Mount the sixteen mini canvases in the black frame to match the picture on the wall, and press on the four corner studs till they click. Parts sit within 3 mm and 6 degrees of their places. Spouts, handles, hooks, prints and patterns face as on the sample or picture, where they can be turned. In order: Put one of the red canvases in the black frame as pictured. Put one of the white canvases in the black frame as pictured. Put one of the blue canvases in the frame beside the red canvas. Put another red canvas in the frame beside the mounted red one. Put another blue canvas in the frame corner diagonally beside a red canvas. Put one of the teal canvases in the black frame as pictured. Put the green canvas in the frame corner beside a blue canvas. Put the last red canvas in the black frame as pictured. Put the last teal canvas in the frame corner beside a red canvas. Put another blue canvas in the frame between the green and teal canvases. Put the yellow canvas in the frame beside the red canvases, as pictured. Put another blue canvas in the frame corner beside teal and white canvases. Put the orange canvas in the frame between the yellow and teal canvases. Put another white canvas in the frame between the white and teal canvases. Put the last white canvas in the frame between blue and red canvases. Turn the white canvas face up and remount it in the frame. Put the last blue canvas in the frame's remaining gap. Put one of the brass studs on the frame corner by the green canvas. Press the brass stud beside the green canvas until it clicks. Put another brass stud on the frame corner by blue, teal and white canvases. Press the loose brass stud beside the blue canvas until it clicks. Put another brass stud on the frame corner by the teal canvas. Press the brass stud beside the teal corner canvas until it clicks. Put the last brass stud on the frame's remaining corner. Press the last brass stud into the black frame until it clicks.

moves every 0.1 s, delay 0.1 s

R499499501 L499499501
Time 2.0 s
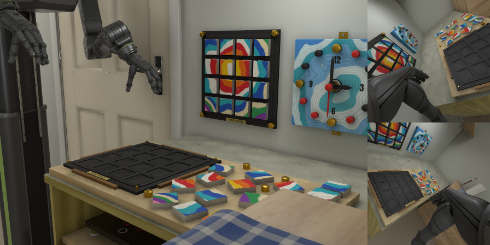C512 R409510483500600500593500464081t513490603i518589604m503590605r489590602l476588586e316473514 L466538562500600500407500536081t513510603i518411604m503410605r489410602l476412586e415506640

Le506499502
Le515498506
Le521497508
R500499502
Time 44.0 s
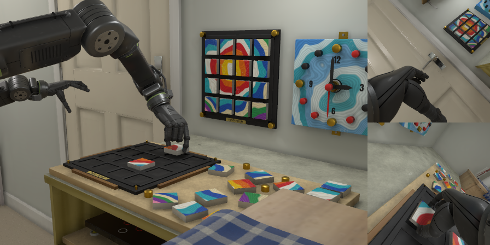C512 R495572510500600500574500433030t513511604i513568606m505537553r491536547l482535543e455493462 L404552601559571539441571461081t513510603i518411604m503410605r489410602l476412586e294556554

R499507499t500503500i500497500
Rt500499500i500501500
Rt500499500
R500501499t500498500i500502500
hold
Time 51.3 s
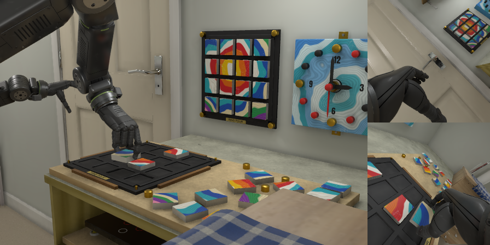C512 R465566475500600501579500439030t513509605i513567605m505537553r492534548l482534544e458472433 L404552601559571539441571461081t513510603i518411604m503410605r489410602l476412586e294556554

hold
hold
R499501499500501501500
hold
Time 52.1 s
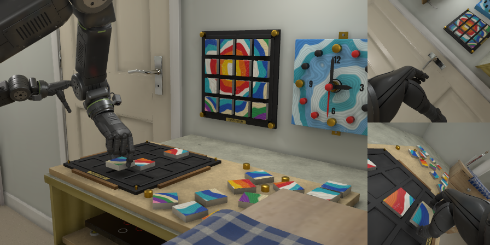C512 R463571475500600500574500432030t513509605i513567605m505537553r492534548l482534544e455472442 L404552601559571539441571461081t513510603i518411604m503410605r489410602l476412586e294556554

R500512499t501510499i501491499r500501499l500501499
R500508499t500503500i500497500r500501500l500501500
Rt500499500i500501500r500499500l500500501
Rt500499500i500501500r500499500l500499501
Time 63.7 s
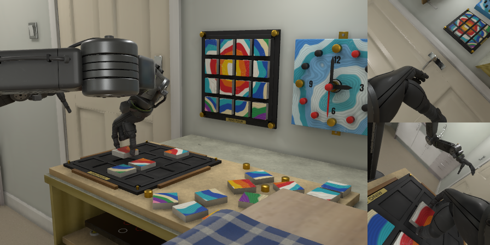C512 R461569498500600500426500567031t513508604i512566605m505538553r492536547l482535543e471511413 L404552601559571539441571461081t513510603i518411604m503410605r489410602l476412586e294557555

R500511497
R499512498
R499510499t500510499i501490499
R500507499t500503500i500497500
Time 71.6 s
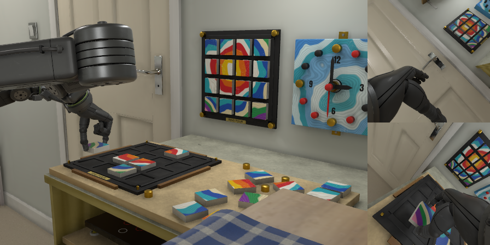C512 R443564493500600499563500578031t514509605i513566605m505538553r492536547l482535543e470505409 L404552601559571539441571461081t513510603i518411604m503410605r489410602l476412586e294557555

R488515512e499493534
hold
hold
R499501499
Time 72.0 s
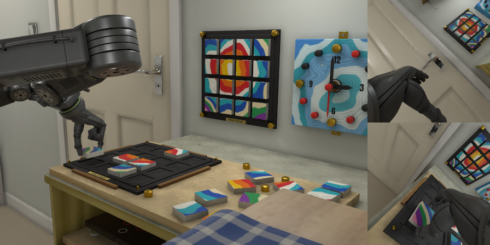C512 R439569497500600500567500574031t514509605i513566605m505538553r492536547l482535543e470502424 L404552601559571539441571461081t513510603i518411604m503410605r489410602l476412586e294557555

hold
Rt500514499r500501500
hold
hold
R500500498
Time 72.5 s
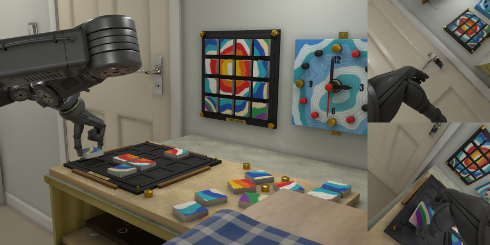C512 R439569497500600500567500574031t513509605i513566605m505538553r492536547l482535543e470502424 L404552601559571539441571461081t513510603i518411604m503410605r489410602l476412586e294557555

hold
R501500498
hold
R500499498
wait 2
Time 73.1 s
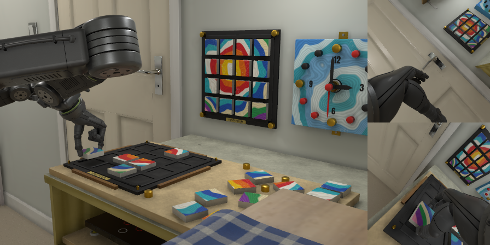C512 R440569497500600500567500574031t513509605i513566605m505538553r492536547l482535543e470502423 L404552601559571539441571461081t513510603i518411604m503410605r489410602l476412586e294557555

hold
R500507498e500497502
R501513498500499500500e500496503
R501515498e500498504
R500512498t500510499i501490499e499501505
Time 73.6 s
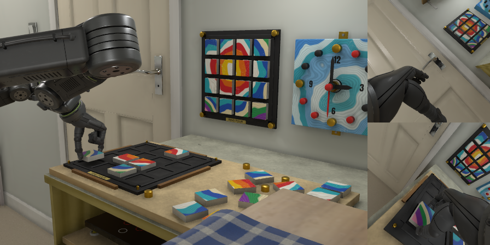C512 R440572497500600500567500574031t513509605i513566605m505538553r492536547l482535543e470501424 L404552601559571539441571461081t513510603i518411604m503410605r489410602l476412586e294557555

R500508498t500503500i500497500
Rt500499500i500501500
Rt500499500i500501500
Rt500499500i500502500
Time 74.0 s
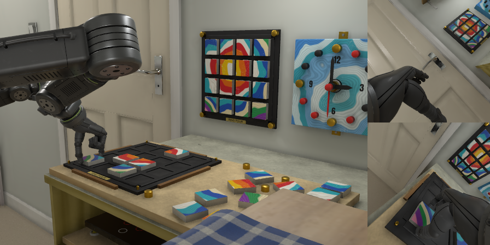C512 R440574496500600500567500575033t513507605i513568605m505538553r492536547l482535543e470502425 L404552601559571539441571461081t513510603i518411604m503410605r489410602l476412586e294557555

Rt500498500i500503500
Rt500497500i500504500
Ri500504500
Rt500499500i500504500
Ri500504500
Rt500501500
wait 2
R500490499
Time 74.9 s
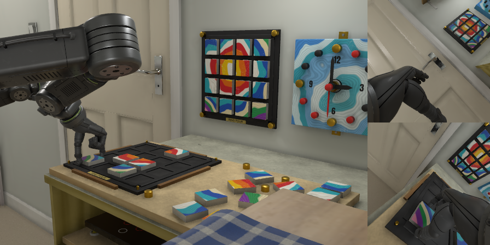C512 R440574496500600500567500575037t513505605i513572605m505538553r492536547l482535543e470502425 L404552601559571539441571461081t513510603i518411604m503410605r489410602l476412586e294557555

R501481498
R506475492500501500500m500499503r500499502l500500501
R512474484500502500500t500499500i500502500m500499506l500499503
R522478472500503500500i500501500m500499506r500498505l501498503e496487453
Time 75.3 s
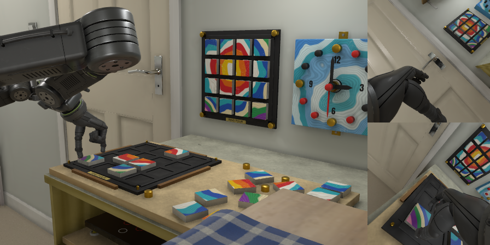C512 R441568495500600500567500574038t513505605i513574605m505537556r492535549l482534544e469498420 L404552601559571539441571461081t513510603i518411604m503410605r489410602l476412586e294557555

R532484461500504500500m500500505r500499504l501499504e493494437
R540490452500505500500m500500504r500500503l500500503e488502424
R544494446500506500500r500500503l500500503e481509418
R546498443500507500500t499500500r500500502e474514418
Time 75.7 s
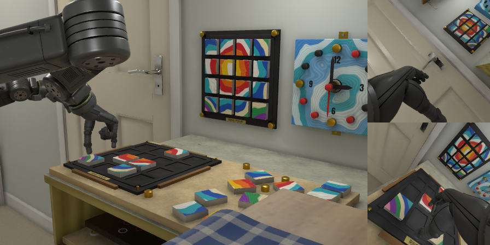C512 R453563481500600500571500571039t513504605i513574605m505536562r492535553l482533548e466497398 L404552601559571538441571461081t513510603i518411604m503410605r489410602l476412586e294557555

R547499442500507500500e468522420
R547500442500507500500r500499501l500500501e463530426
R547500442500507500500
R548500441500507500500
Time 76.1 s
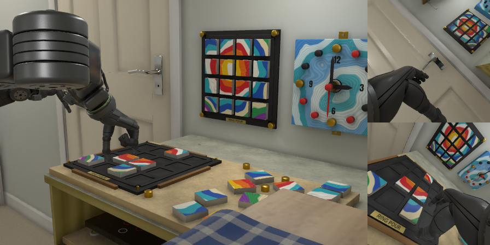C512 R468563464499600500576500565039t512504605i513574605m505536562r492534555l482533550e456505373 L404552601559571539441571461081t513510603i518411604m503410605r489410602l476412586e294557555

R548500441499507499500
R548500441499507499500
R548500442499507499500
R548500442500507499500
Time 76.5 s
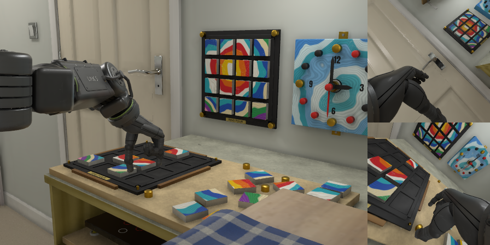C512 R484563445500600500581500559039t512504605i513574605m505536562r492534555l482533550e443514359 L404552601559571539441571461081t513510603i518411604m503410605r489410602l476412586e294557555

R547500443500506500500
R543504446500506500500
R538510453499505499500
R529517464499504499500
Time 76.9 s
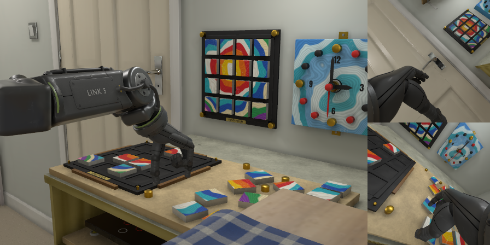C512 R499565429499600501584500554039t512504605i513574605m505536562r492534555l482533550e436518354 L404552601559571539441571461081t513510603i518411604m503410605r489410602l476412586e294557555

R520521475499503499500
R511517485
R505510493
R501504497
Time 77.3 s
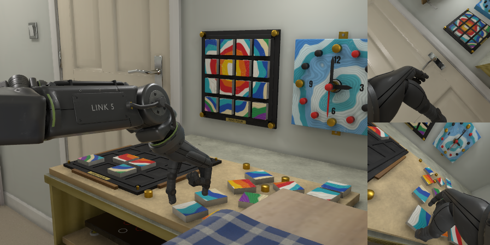C512 R504570422500600500585500552039t512504605i513574605m505536562r492534555l482533550e435518354 L404552601559571539441571461081t513510603i518411604m503410605r489410602l476412586e295557555

hold
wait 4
R499499501
hold
R499499501
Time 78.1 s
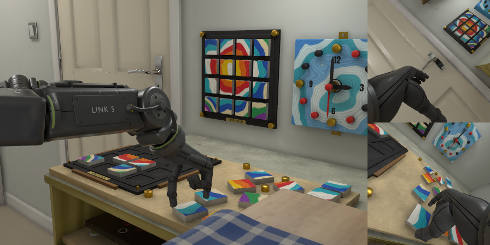C512 R504571422500600500586500552039t512504605i513574605m505536562r492534555l482533550e435518354 L404552601559571539441571461081t513510603i518411604m503410605r489410602l476412586e294557555

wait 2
R499505500
R499511501
R499514501
R499512500t500501500i500497500
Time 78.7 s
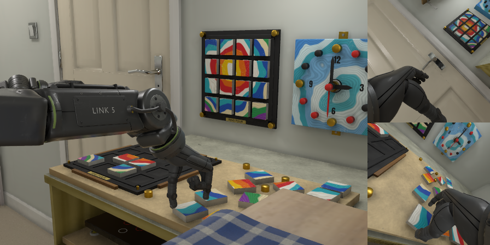C512 R504573423500600500586500552039t512504605i513574605m505536562r492534555l482533550e436518354 L404552601559571539441571461081t513510603i518411604m503410605r489410602l476412586e294557555

R499509500t500504500i500494500
R499505500
Ri500495500
Rt500503500i500495500
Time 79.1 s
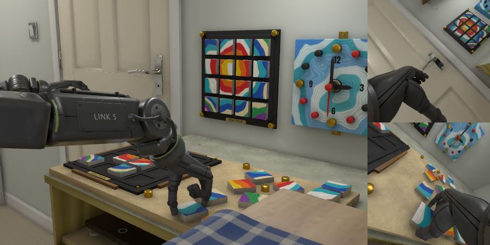C512 R504576423500600500586500552033t512507605i513569605m505536562r492534555l482533550e436518354 L404552601559571539441571461081t513510603i518411604m503410605r489410602l476412586e294557555

Rt500503500i500499500
Ri500496500
Rt501507500i501492500m500500498r500501498l500500498
Rt501511499i501487498m500500497r500500497l501500498
R499498499
R499490499t501513499i501487498m500500497r500500498l501500498
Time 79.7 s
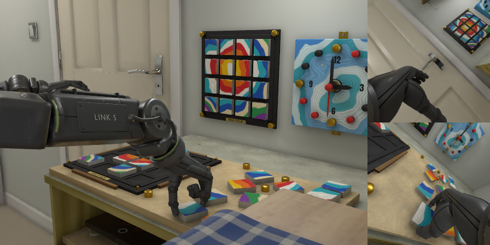C512 R504576423500600500586500552031t513508605i513566605m505536560r492534553l482533548e436518354 L404552601559571539441571461081t513510603i518411604m503410605r489410602l476412586e294557555

R499480501r500500498
R498471508500499500500m500500497r500500498l500500498
R497467518500498500500r500500498l500500498
R496470532500496500500
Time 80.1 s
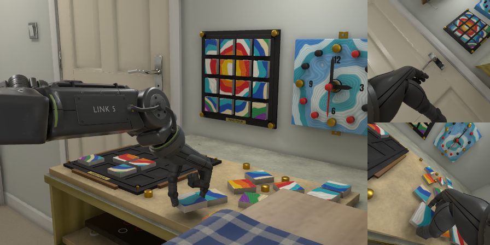C512 R504570424500600500585500552031t513508605i513566605m505536557r492534551l482533546e436518354 L404552601559571539441571461081t513510603i518411604m503410605r489410602l476412586e294557555

R494476544500494500500m500500498r500500498l500500498
R493484554500493500500
R492491560500492500500
R492496564501492500500m500501498r499501499l500501499e537478537
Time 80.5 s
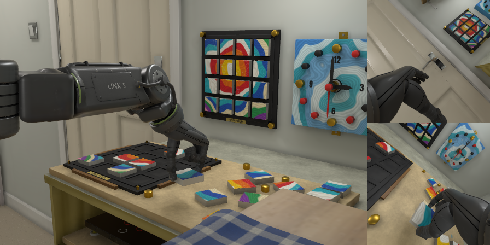C512 R502562440500600499581501558030t513508605i513566605m505536554r492534549l482533544e446513362 L404552601559571539441571461081t513510603i518411604m503410605r489410602l476412586e295557555

R492499566501492500500e538479542
R492499566501492500500e536480545
R492499566500492500500e534481549
R491499566500492500500t500513499r500501499l500501499
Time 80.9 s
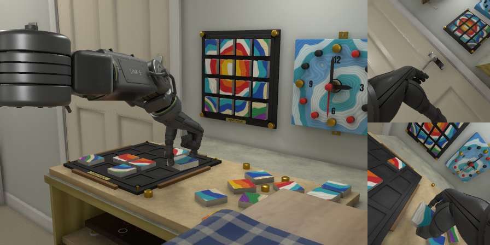C512 R500562461500600500576501565031t513508605i513566605m505537553r491534548l482534543e457506376 L404552601559571539441571461081t513510603i518411604m503410605r489410602l476412586e294557555

R491500565500492500500
R492504560501492499500
R493509552501493499500
R495515540501495499500
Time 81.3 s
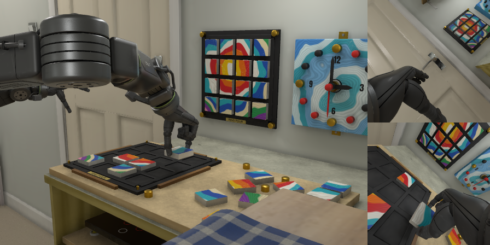C512 R497563481500600499570501571031t512508605i513566605m505537553r491535547l482535543e465503392 L404552601559571539441571461081t513510603i518411604m503410605r489410602l476412586e294557555

R496519528501496500500
R497516516
hold
hold
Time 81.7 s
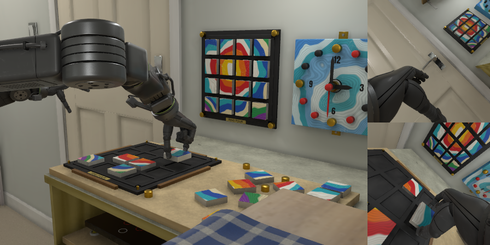C512 R497568488500600499568501574031t512508605i513566605m505537553r491535547l482535543e468504398 L404552601559571539441571461081t513510603i518411604m503410605r489410602l476412586e294557555

hold
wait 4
R500499498
hold
hold
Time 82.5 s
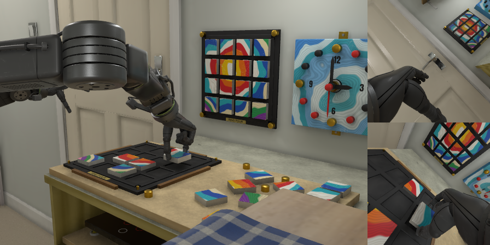C512 R497569488500600500567500574031t512508605i513566605m505537553r491535547l482535543e468505399 L404552601559571539441571461081t513510603i518411604m503410605r489410602l476412586e294557555

hold
R500507500e502500503 Le500496498
R500513500e502502504
R500515500
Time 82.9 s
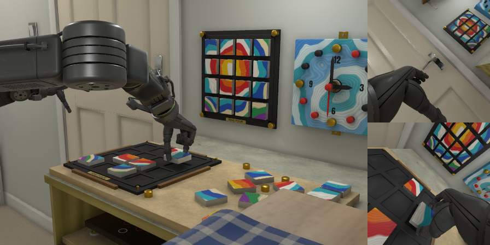C512 R497570488500600500567500574031t512508605i513566605m505537553r491535547l482535543e468505399 L404552601559571539441571461081t513510603i518411604m503410605r489410602l476412586e294556554

R499513500t501510499i501491499r500501500
R499508500t500503500i500497500
Rt500499500i500501500r500499500
Rt500499500i500501500r500499500
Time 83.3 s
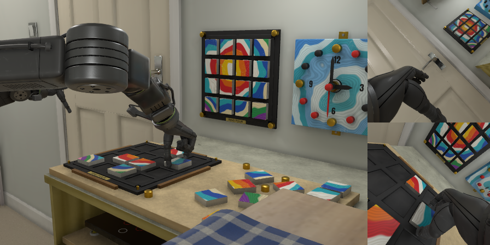C512 R497574488500600500567500574032t512507605i513567605m505537553r492536547l482535542e468506400 L404552601559571539441571461081t513510603i518411604m503410605r489410602l476412586e294556554

Rt500498500i500502500
Rt500498500i500502500
Rt500497500i500503500
Rt500498500i500503500
Rt500501500i500503500
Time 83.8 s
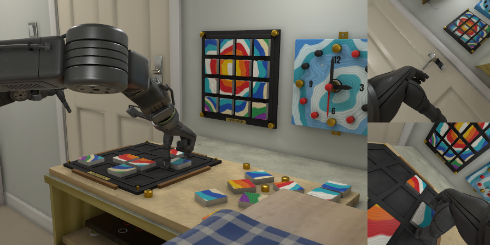C512 R497574488500600500567500574036t512504605i513569605m505537553r492535547l482535542e468506400 L404552601559571539441571461081t513510603i518411604m503410605r489410602l476412586e294556554

Ri500503500
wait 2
R500490499i500502500
R500481498
R504474493500504500500i500502500m500499503r500500502l500499502
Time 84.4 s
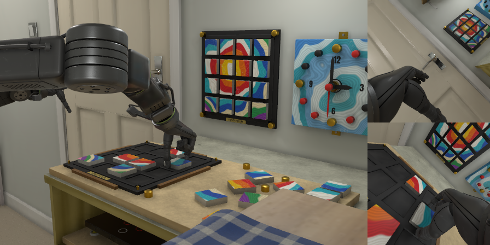C512 R497572488500600500567500574037t512506605i512572605m505537553r492535547l482535542e468505399 L404552601559571539441571461081t513510603i518411604m503410605r489410602l476412586e294556554

R509474485500509500500t500499500i500503500m500499506r500499505l500498504
R518478473500517500500m500499506l500499503
R526483462500524500500m500500505l501498503e493494481
R532489454500529500500m500500504r500500502l501499503
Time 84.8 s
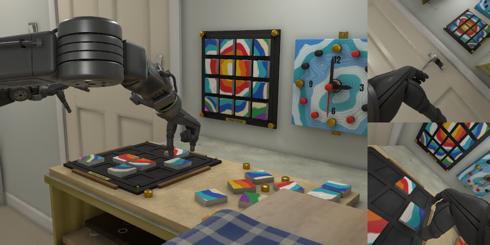C512 R502565481500600500578500563038t512505605i512574605m505536559r492534552l482533546e466503395 L404552601559571539441571461081t513510603i518411604m503410605r489410602l476412586e294556554

R535495448500533500500
R537498445500535500500r500500502
R539499444500536499500r500500502l500500501
R539499443499536499500l500500501e495500489
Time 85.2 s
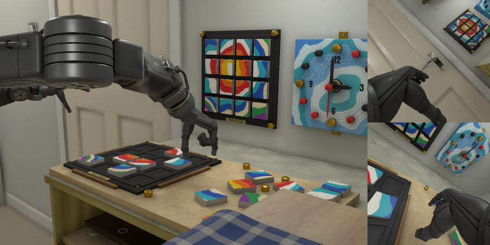C512 R513563465499600501595500531038t512504605i512575605m505536562r492534554l482532549e464504388 L404552601559571539441571461081t513510603i518411604m503410605r489410602l476412586e294556554

R539499443499536499500r500500501
R539499443499536500500r500500501
R538500444499536500500l500500501
R535505449499533500500
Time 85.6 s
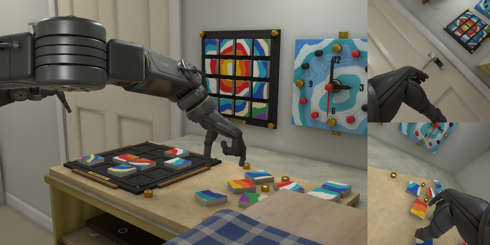C512 R526563447499600500600501492038t512504605i512575605m505536562r492534555l482532550e463504385 L404552601559571539441571461081t513510603i518411604m503410605r489410602l476412586e294556554

R530510455499529499500
R523517465499522499500
R516522475499516499500
R509518486
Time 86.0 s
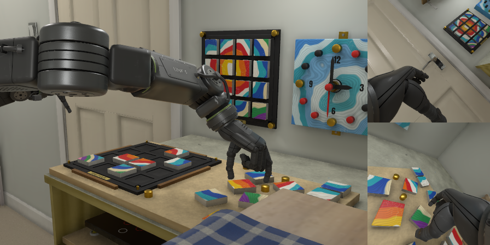C512 R535568435500600500594500466038t512504605i512575605m505536562r492534556l482532550e464507387 L404552601559571539441571461081t513510603i518411604m503410605r489410602l476412586e294556554

R504511493500505499500
Re501497503
hold
R499499499500500500500
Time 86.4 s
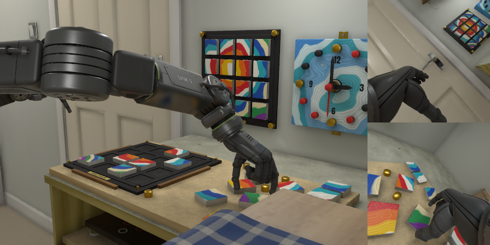C512 R536571434500600500592500462038t512504605i512575605m505536562r492534556l482532550e464507388 L404552601559571539441571461081t513510603i518411604m503410605r489410602l476412586e294556554

hold
hold
R499505500
R499511501
